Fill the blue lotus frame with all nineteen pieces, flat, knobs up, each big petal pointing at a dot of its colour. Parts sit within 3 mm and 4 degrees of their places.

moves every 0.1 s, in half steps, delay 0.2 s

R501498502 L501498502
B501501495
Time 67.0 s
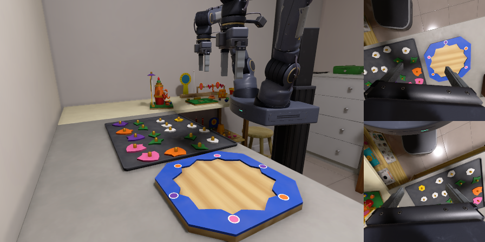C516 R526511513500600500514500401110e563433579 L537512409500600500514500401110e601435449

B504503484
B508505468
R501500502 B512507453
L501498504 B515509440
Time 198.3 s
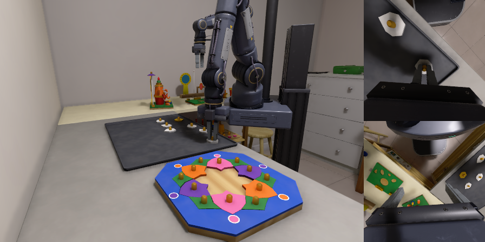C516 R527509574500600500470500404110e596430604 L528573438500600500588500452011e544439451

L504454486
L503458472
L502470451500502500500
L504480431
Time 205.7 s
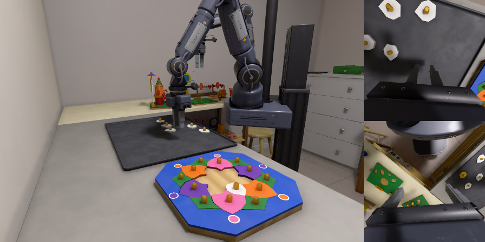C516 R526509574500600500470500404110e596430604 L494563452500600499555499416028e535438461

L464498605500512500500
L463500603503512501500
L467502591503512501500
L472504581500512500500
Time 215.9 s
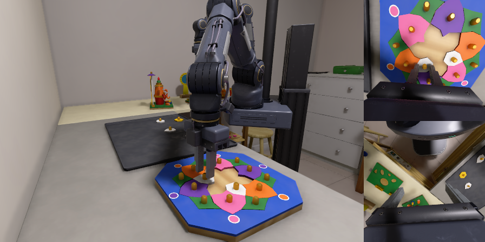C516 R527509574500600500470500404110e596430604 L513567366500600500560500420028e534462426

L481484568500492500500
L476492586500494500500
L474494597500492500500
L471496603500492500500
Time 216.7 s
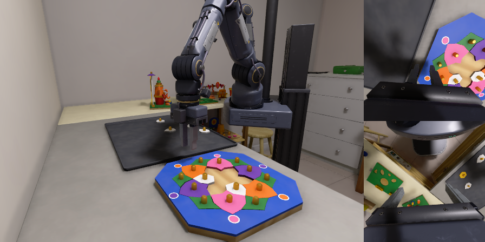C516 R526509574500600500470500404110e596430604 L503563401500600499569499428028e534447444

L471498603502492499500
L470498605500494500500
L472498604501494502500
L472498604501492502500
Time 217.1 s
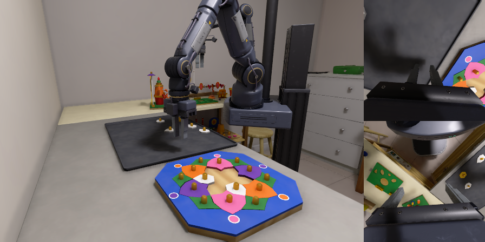C516 R526509574500600500470500404110e596430604 L496563424501600499573499432028e534442453

L472498604500492500500
L470498605500492500500
L469498603502492499500e479496551
L471498603502492499500
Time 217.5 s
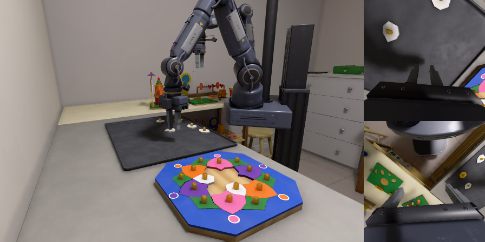C516 R527509574500600500470500404110e596430604 L490563443500600499576499435028e532440460

L472498604501492502500
L470498605501492502500
L471498603500492500500
L470498605500492500500
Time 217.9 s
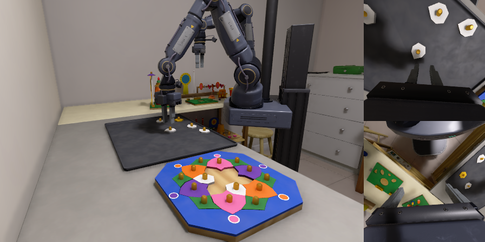C516 R527509574500600500470500404110e596430604 L483563468500600500580500441028e528440474

L470500605500492500500
L471500603503492501500
L470498601503492501500
L474500593500492500500
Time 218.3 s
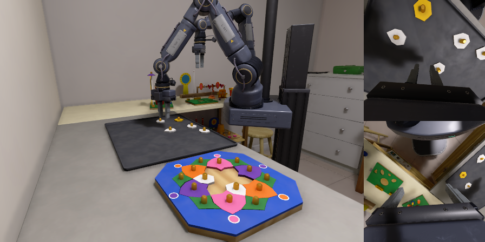C516 R527509574500600500470500404110e596430604 L476563490500600500584500446028e524442487

L480504578500494500500
L482510561501494502500
L487516542503494501500
L494520525
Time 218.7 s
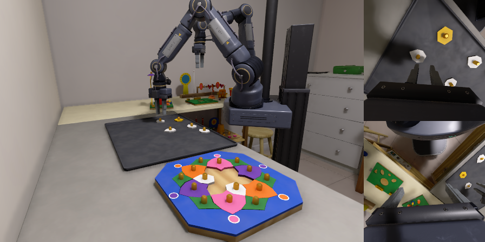C516 R527509574500600500470500404110e596430604 L472564506500600500586499449028e522445497

L498518513500498500500
L500510506500498500500
hold
hold
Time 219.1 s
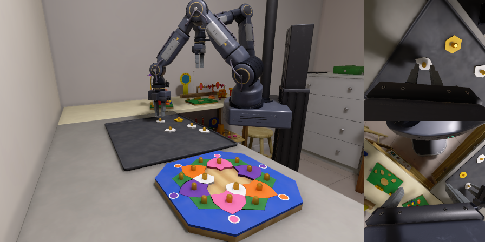C516 R527509574500600500470500404110e596430604 L470568511500600500588500452028e519448501

hold
hold
hold
L501500497
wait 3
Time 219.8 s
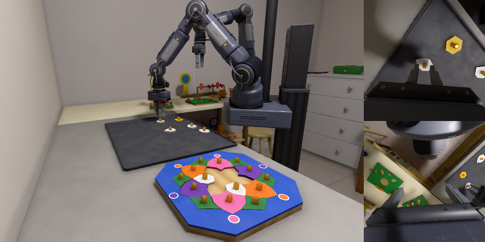C516 R527509574500600500470500404110e596430604 L470568511500600500588500452028e519448502

L501512497
L501524497
L501526497
L502516499
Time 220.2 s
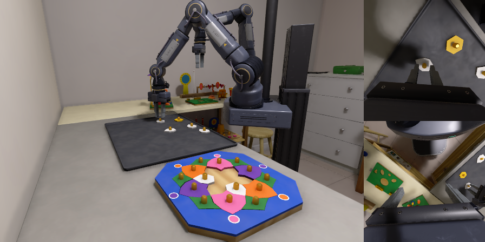C516 R527509574500600500470500404110e596430604 L470570510500600500588500452028e518449502

L502508499
hold
hold
L502498499500500500472
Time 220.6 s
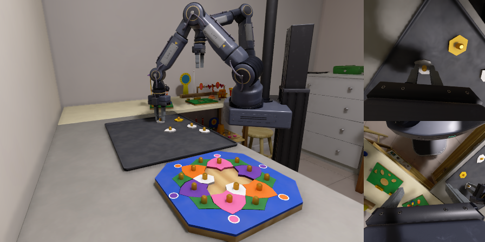C516 R527509574500600500470500404110e596430604 L470573510500600500588500452028e516451502

hold
hold
hold
hold
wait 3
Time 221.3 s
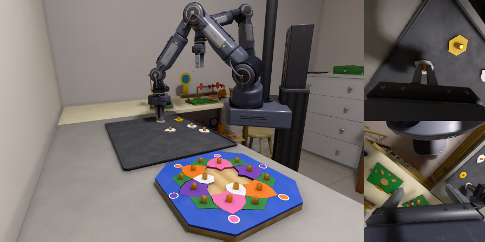C516 R527509574500600500470500404110e596430604 L470573510500600500588500452011e516451502

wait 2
L502480499
L501462497
L506454487501506502500
L516458472500514500500
L523468450500520500500
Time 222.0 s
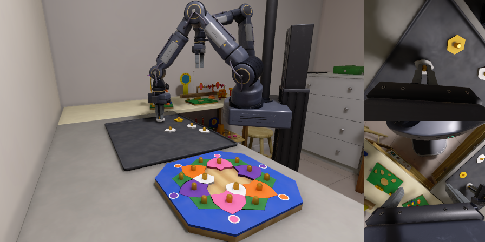C516 R527509574500600500470500404110e596430604 L470568510500600500588500452011e519447500

L531478430500522500500
L541488415498522501500
L547494400498524501500
L547498396500524500500
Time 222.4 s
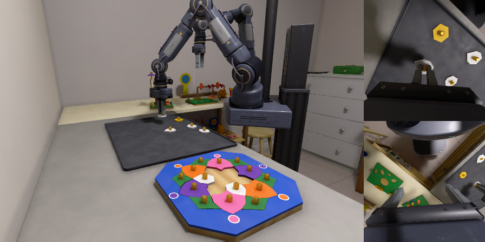C516 R527509574500600500470500404110e596430604 L475562498500600500580501439011e525441489

L547498396499524498500
L549498395499524498500
L550498392500524500500
L549498395498522501500
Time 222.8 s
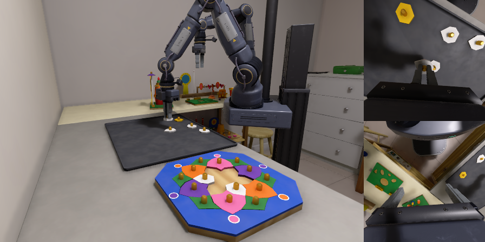C516 R527509574500600500470500404110e596430604 L484562479500600500569501428011e529439478

L548500393498522501500
L547500396499524498500
L548498393499524498500
L548498397498524501500
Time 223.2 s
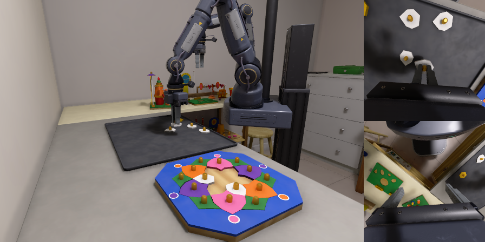C516 R527509574500600500470500404110e596430604 L495562453500600500554500416011e537437461

L549498395498524501500
L549498395498524501500
L547498396500524500500
L548500393500524500500
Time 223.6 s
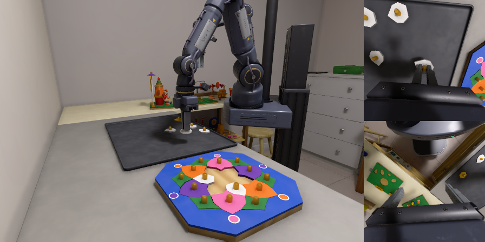C516 R527509574500600500470500404110e596430604 L505562431500600500539500408011e542438453

L549500395500524500500
L551498394498524501500
L549498395498524501500
L551498394497526499500
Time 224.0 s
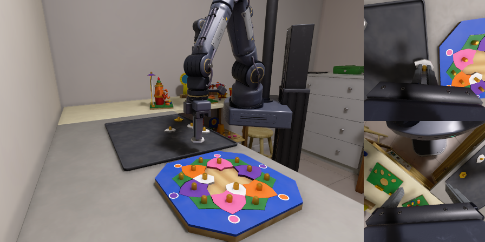C516 R526509574500600500470500404110e596430604 L514562411500600501524501403011e543440447

L547500396497526499500
L543500408500524500500
L537504422500522500500
L530510439498522501500
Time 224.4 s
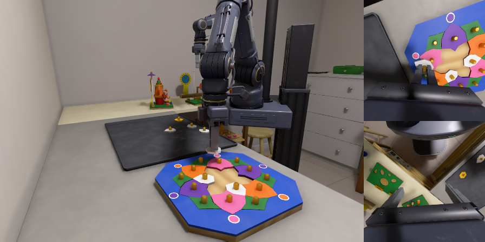C516 R527509574500600500470500404110e596430604 L525562386500600500505500400011e543448436

L521516457498520501500
L513520475498514501500
L508520487500508500500
L505510496500504500500
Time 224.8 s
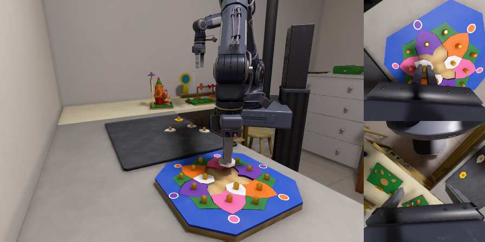C516 R527509574500600500470500404110e596430604 L530565374500600500489500401011e543453429

L502502499
hold
hold
hold
hold
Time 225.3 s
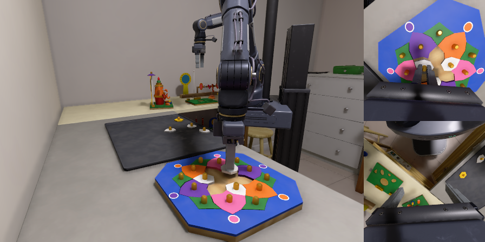C516 R527509574500600500470500404110e596430604 L530567372500600500487500401011e543454428

L501498504
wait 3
L503500501
L501506504
L501510504
L501510502
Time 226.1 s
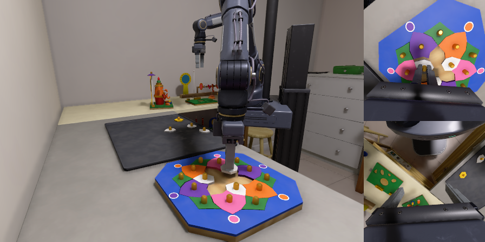C516 R527509574500600500470500404110e596430604 L531568373500600500487500401011e543455428

L503508501
L503506501
L503504503
L504502505
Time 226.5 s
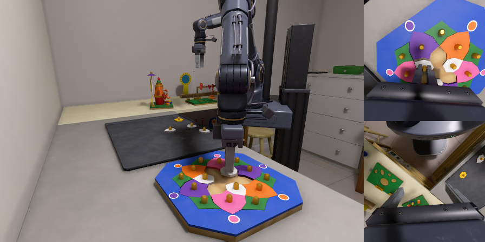C516 R527509574500600500470500404110e596430604 L530570373500600500487500401011e542455427

L506500506
L504498507
hold
hold
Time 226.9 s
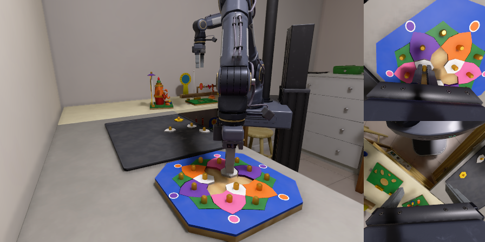C516 R527509574500600500470500404110e596430604 L531571374500600500487500401011e542455427

L503498501500500500517
hold
hold
hold
hold
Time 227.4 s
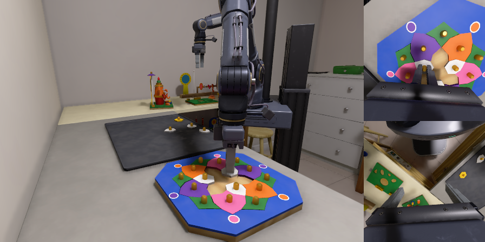C516 R527509574500600500470500404110e596430604 L531571374500600500487500401020e542455427

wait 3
L501486502
L501474504
L501468515500492500500
L499470530500484500500
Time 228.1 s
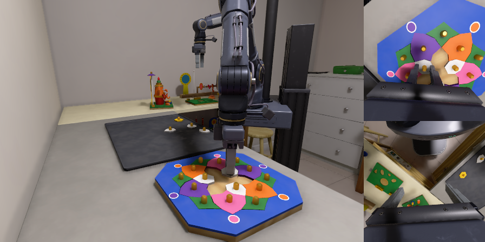C516 R527509574500600500470500404110e596430604 L531570374500600500487500401028e542455428

L498476549500480500500
L496484571500476500500
L494490589500474500500
L492494602500474500500
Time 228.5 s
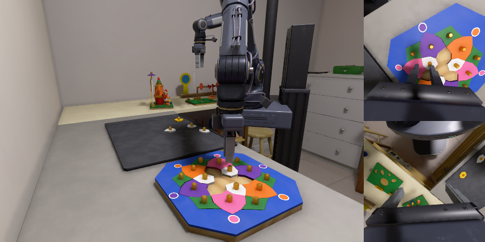C516 R527509574500600500470500404110e596430604 L531564380500600500496500400028e544449433

L492496608500474500500
L491498611500474500500
L492498608503474501500
L493498610503472501500
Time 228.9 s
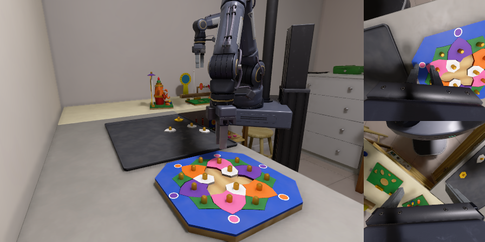C516 R527509574500600500470500404110e596430604 L529563403500600499518499402028e548439446

L494498608500472500500
L492498608500474500500
L492498608502474499500
L492500608502474499500
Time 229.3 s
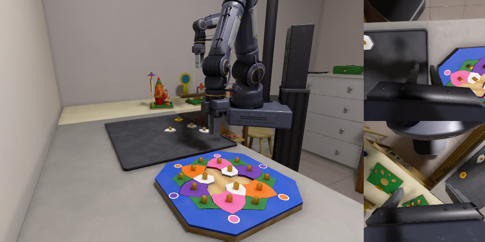C516 R527509574500600500470500404110e596430604 L527563426500600499536499407028e553434453

L492500608500472500500
L492498608500472500500
L493500597501472502500
L495504580501472502500
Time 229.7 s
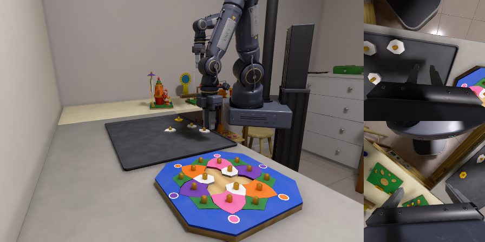C516 R527509574500600500470500404110e596430604 L525563446501600499551499414028e556433455

L498510562503474501500
L498516545502478499500
L499520530502484499500
L499518517500490500500
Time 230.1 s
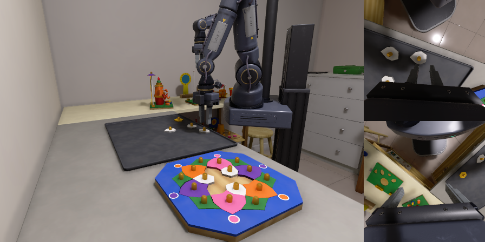C516 R527509574500600500470500404110e596430604 L524565465500600500568500426028e550433459

L502510506501494502500
hold
hold
hold
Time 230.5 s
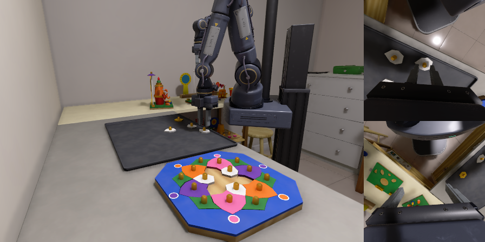C516 R526509574500600500470500404110e596430604 L523568468500600500573500431028e545434461

hold
hold
L500500500
hold
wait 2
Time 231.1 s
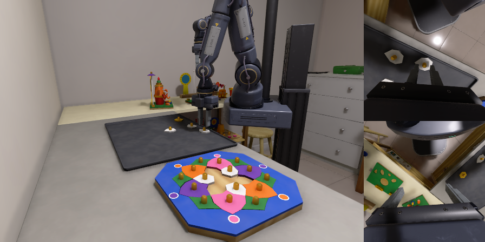C516 R527509574500600500470500404110e596430604 L523568468500600500573500431028e545434461

L502512499
L502524499
L500526500
L500518500
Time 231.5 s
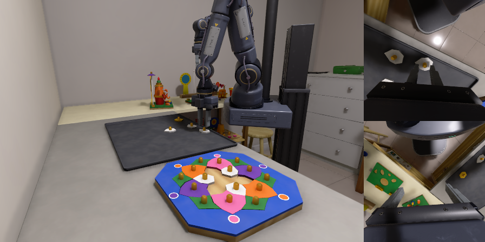C516 R527509574500600500470500404110e596430604 L523570468500600500573500431028e540436463

L502508499500500500500
hold
hold
L503500501500500500472
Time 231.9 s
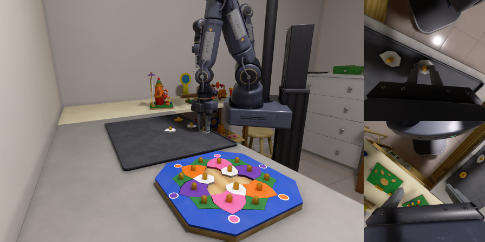C516 R526509574500600500470500404110e596430604 L523573468500600500573500431028e536437464

hold
hold
hold
hold
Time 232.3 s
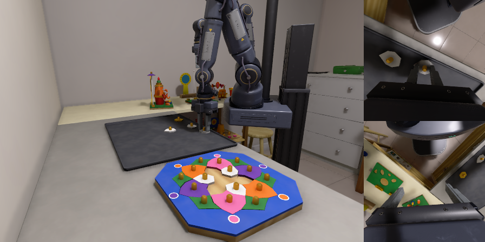C516 R526509574500600500470500404110e596430604 L523573468500600500573500431028e535437464

hold
hold
hold
L500480500
L501462497
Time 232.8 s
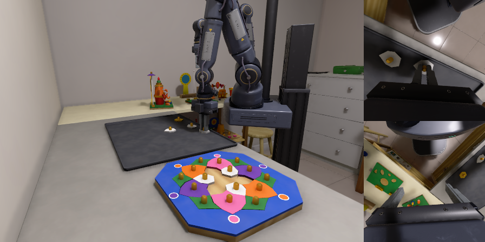C516 R527509574500600500470500404110e596430604 L523573468500600500573500431011e535437464

L502454487500502500500
L501458472500504500500
L501468451500504500500
L500478432500506500500
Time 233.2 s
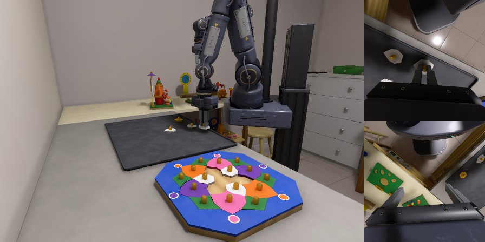C516 R527509574500600500470500404110e596430604 L523567467500600500572500431011e546434460

L498488412500506500500
L497494398498506501500
L498498393497506499500
L499498391497508499500
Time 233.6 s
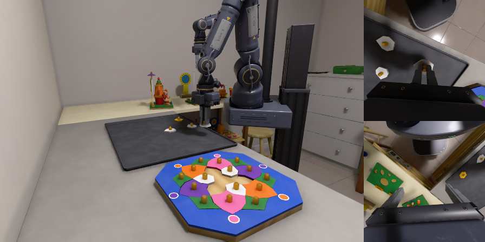C516 R527509574500600500470500404110e596430604 L522562453500600501570501428011e556433456

L500500392500508500500
L500500392500508500500
L500500392498508501500
L498498393498508501500
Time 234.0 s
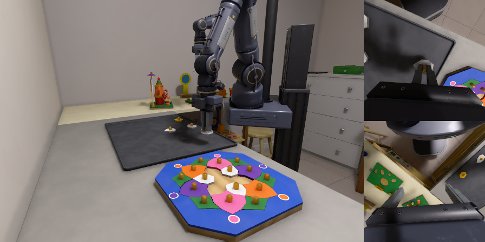C516 R527509574500600500470500404110e596430604 L522562427500600501566500425011e550436452

L499498395500506500500
L498498393500506500500
L498500393498506501500
L499500395498506501500
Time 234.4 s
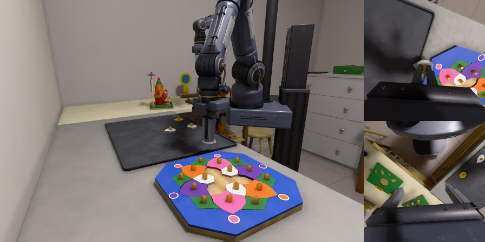C516 R527509574500600500470500404110e596430604 L521562404501600501562500422011e543442444

L500500407498506501500
L500504420498508501500
L501510439
L501516458500504500500
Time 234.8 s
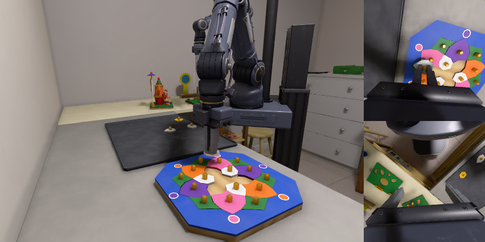C516 R527509574500600500470500404110e596430604 L520562383501600500558500419011e538450435

L502520474500504500500
L502520487
L501510496
hold
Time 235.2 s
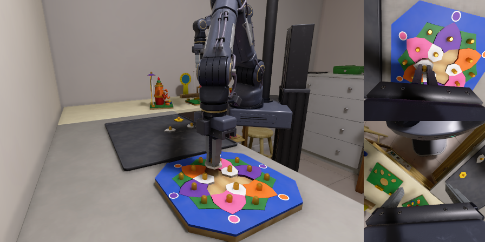C516 R527509574500600500470500404110e596430604 L520566375501600500556500417011e537455431

L503498501
hold
hold
hold
hold
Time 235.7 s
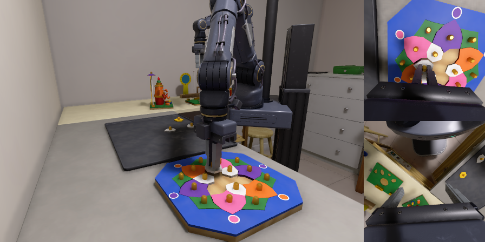C516 R527509574500600500470500404110e596430604 L520568374501600500556500417011e536456430

L503496503
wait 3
L501500502
L501506502
L501510502
L503510501
